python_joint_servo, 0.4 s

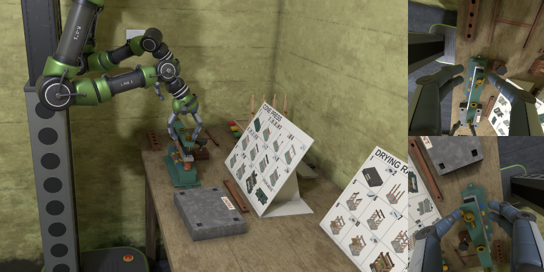R joints -13 -30 133 -16 -66 -156, 334 -192 199, 0 0 -100, -99 16 0, 46, tips 0 -34 146, 12 30 147, -12 30 147. L joints -35 -22 139 -25 -84 -145, 329 103 262, 0 0 -100, 100 9 0, 44, tips 0 31 145, 12 -30 147, -12 -30 146. Torso joints 785. Base. Camera 55 -1466 700, 25 90 -36, 97 -25 5
right.servo_j([-0.221, -0.523, 2.319, -0.271, -1.147, -2.731])
right.gripper.move(0.046)
right.move_thumb(0.000, -0.034, 0.146)
right.move_index(0.012, 0.030, 0.147)
right.move_middle(-0.012, 0.030, 0.147)
left.servo_j([-0.612, -0.387, 2.423, -0.429, -1.471, -2.524])
left.gripper.move(0.044)
left.move_thumb(0.000, 0.031, 0.145)
left.move_index(0.012, -0.030, 0.147)
left.move_middle(-0.012, -0.030, 0.146)
torso.move(0.785)
base.move(0.000, 0.000, 0.000)

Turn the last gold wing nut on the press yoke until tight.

right.servo_j([-0.210, -0.554, 2.335, -0.266, -1.130, -2.737])
right.gripper.move(0.042)
right.move_thumb(0.000, -0.029, 0.145)
left.servo_j([-0.613, -0.387, 2.424, -0.430, -1.471, -2.524])
left.move_index(0.012, -0.029, 0.147)
